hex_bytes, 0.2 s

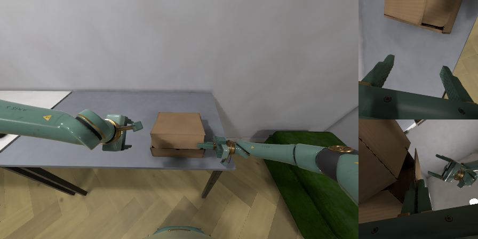R 97 486 317, -100 -8 6, -3 -35 -94, 2. L -199 378 295, 3 82 58, -4 58 -82, 83. Base. Head 0 45. Camera 619, 0 71 71, 100 0 0

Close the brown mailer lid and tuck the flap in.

8047F480080180D7D5FFF8008008008008008003F6800800800800800
